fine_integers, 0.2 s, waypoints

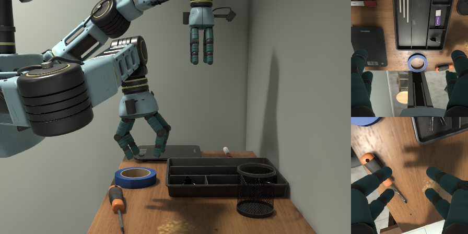R 407 -105 1030, 15 -2 -99, 95 -27 15, 47, tips 19 -32 131, 19 31 131, -19 32 131, -19 -32 131. L 545 95 1230, 0 0 -100, 0 -100 0, 112, tips 19 66 131, 19 -66 131, -19 -66 131, -19 66 131. Camera 476 -940 1250, 0 99 -17, 100 0 -1
40744,-10519,102956,24136,18364,1591,4650,1886,-3159,13133,1857,3111,13075,-1857,3214,13126,-1857,-3175,13088,54520,9507,122967,-31402,-5,25,11170,1859,6610,13104,1857,-6607,13105,-1857,-6607,13105,-1857,6614,13102

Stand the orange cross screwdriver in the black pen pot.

37606,-9953,102296,22429,21123,794,4650,1885,-3156,13136,1857,3141,13079,-1857,3142,13066,-1857,-3209,13092,54541,9519,122965,-31405,-2,3,11170,1859,6610,13104,1857,-6607,13105,-1857,-6607,13105,-1857,6614,13102
